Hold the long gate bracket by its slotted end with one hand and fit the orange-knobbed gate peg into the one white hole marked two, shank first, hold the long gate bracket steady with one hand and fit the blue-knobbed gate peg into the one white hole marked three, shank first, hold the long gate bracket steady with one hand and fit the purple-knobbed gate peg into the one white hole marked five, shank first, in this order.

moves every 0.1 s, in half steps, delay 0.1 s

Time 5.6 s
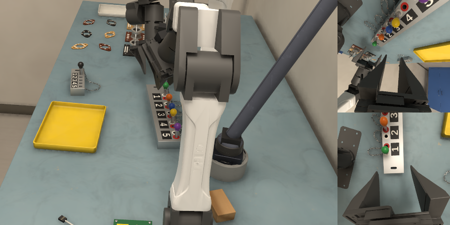C533 R505645522505585448403491476075 L511631482476579556418514445032

R508514492493512486500 L528514543499536518500
R508512492494512488500 L523514537501534516500
R506512494494510490500 L519512531501530514500
R504510494494508492500 L513510526500524510500
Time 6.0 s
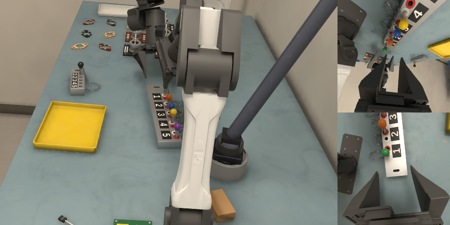C533 R506648520508583445402498483075 L515634489480577560406504465032

R500508496496506494500 L509506520500514506500
hold
hold
R500502498
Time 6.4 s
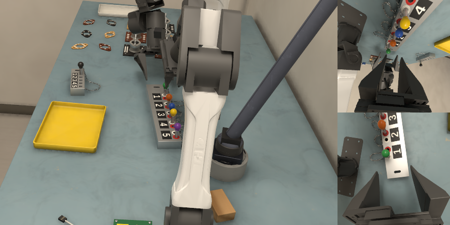C533 R506648520509582443401500485075 L516635491482577561404500472032

hold
R498510496494504498500
R492524494492508498500
R492538492490508498500
R494546488492504498500
R497544486
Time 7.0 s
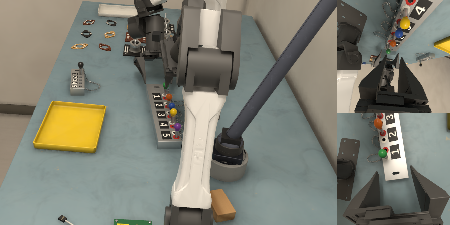C533 R505652519508580440401500487075 L516635491482577561404500472032

R500536488
R500522492
hold
hold
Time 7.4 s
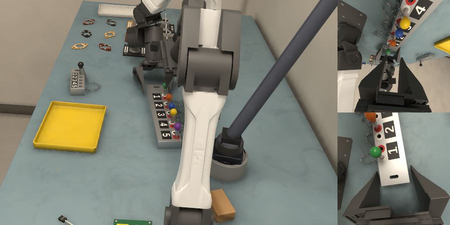C533 R505659518508579439401501488075 L516635491482577561404500472032

R500502494498502498480
hold
R500502496
R500502496498502500492
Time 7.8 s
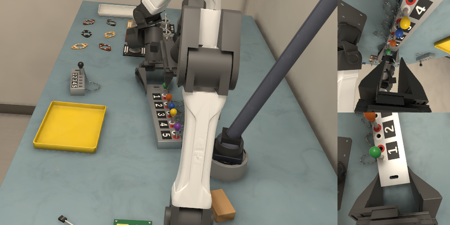C533 R505659518508579439401501488060 L516635491482577561404500472032

hold
hold
L498520512
L493540514500500496500
L495554518502500494500
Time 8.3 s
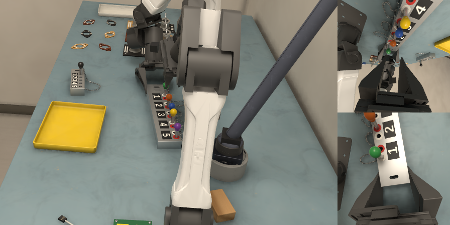C533 R505659518508579439401501488060 L516636491482577562404500472032

L493556516
L493558516
L493558514498500498500
L494550510
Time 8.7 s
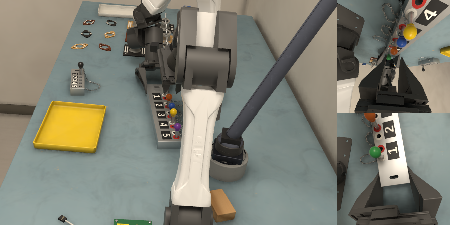C533 R505659518508579439401501488060 L515644495484576563404503472032

L496536506
L498522502
L498518500
hold
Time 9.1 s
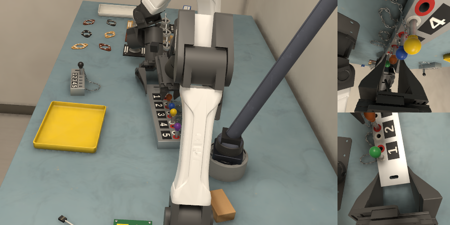C533 R505659518508579439401501488060 L514649497484576563404503472032

L498516498498502500468
hold
hold
hold
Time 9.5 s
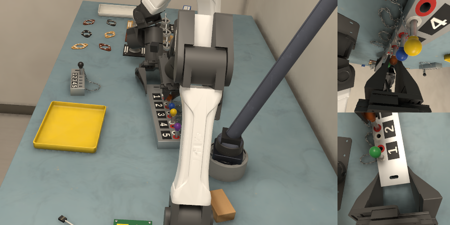C533 R505659518508579439401501488060 L514649497484576564404503472016

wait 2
L498484500502500500500
L498458504506500500500
L498442504
L500430504
L500428504
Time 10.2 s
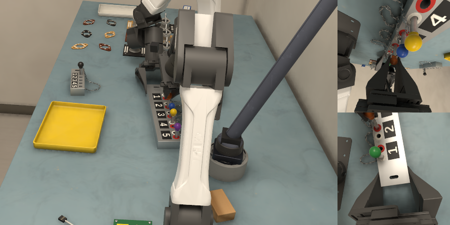C533 R505659518508579439401501488060 L514647497484576563404503472016

L496440506
L496470512502500500500
L497494516
L495502524502500500500
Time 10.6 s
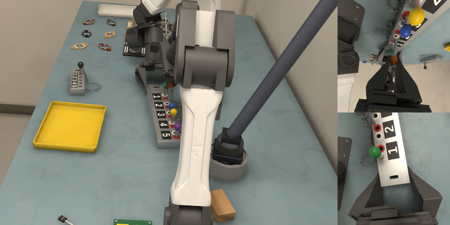C533 R505659518508579439401501488060 L514639498484575564404504472016

L495508526504500500500
L495516518
L496522508500502500500
L496518502498502500500
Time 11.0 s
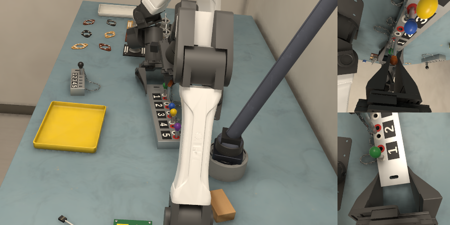C533 R505659518508579439401501488060 L514641501484574566404504472016

L498516500
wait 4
L498520498494500500500
L500526494492500500500
L498526494492500500500
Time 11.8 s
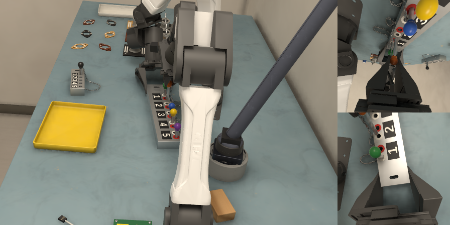C533 R505659518508579439401501488060 L514642501484574565404504472016

L496518498
L500516500496500500500
L500520500
L496524498494500500500
L498530498
L500530498492500500500
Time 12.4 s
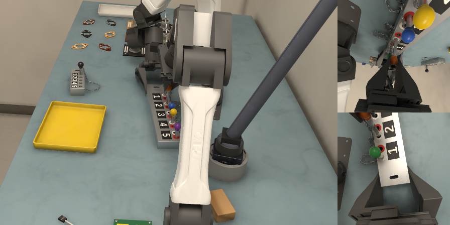C533 R505659518508579439401501488060 L514644501485576563404503472016

L498530496
hold
hold
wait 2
L504524492496500502508
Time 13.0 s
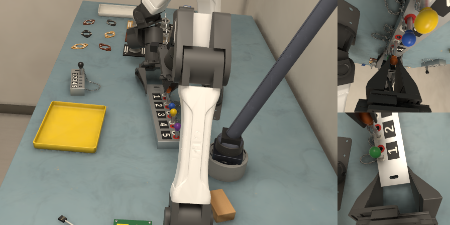C533 R505659518508579439401501488060 L514646501485576563404503472016

L508532492498502504500
L504538492
L504534492
L504530490494500500500
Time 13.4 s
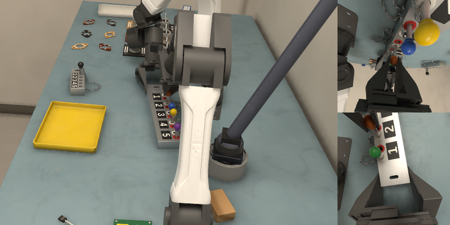C533 R505659518508579439401501488060 L514649501484575564404502473017

L504530488492500500500
L503532486
hold
hold
L500500500500500500500
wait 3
L502502500500500500516
hold
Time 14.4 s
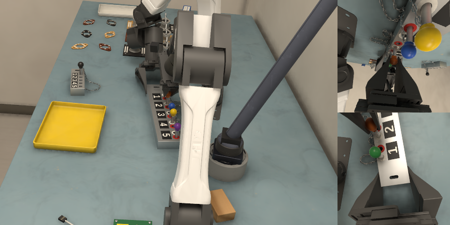C533 R505659518508579439401501488060 L514649502484575564404503473017

hold
hold
L502492498496500500500
L504470492500500500500
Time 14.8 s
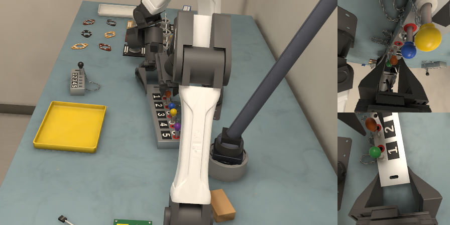C533 R505659518508579439401501488060 L514649502484575564404503473033

L505446482500502500500
L506430456492506496500
L507430432480512495500
L513444423474518493500
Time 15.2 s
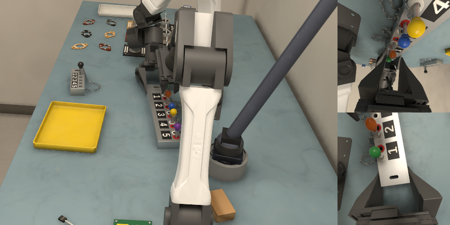C533 R505659518508579439401501488060 L514644497485578561404502474033

L509470432472516493500
L504504454476512495500
L501520476482508497500
L500520494
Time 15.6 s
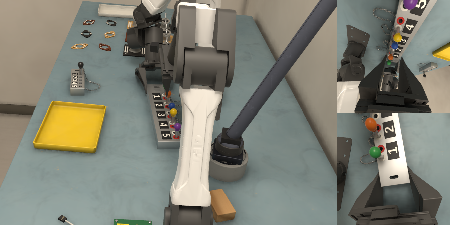C533 R505659518508579439401501488060 L517639484494589546401502483033

hold
hold
L498522504498500498500
L498540506
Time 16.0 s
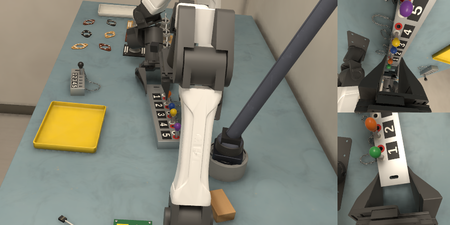C533 R505659518508579439401501488060 L517641483495590543401502484033

L498550506498500496500
L496552502
L496544502
L498534502
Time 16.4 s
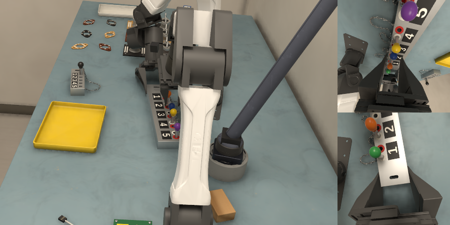C533 R505659518508579439401501488060 L516647484496590543401503484033

L500522500
hold
hold
L500512498498502498467
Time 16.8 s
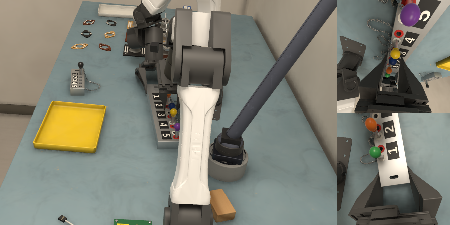C533 R505659518508579439401501488060 L516650485496590543401503484033

hold
hold
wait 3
L498486500502500500500
L496462504504500500500
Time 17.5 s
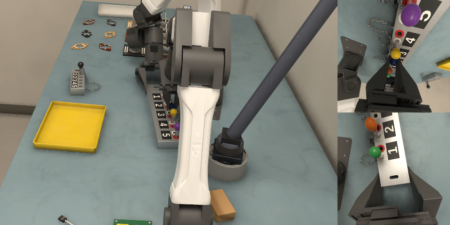C533 R505659518508579439401501488060 L517650485497590543401504485016

L496448504
L498440504
L498454504
L496470504502500500500
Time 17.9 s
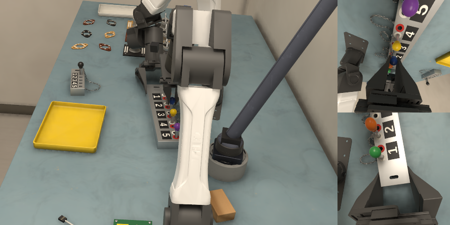C533 R505659518508579439401501488060 L516644485497590543401504485016

L496478510
L495482520
L495492526504500500500
L495506524504500500500
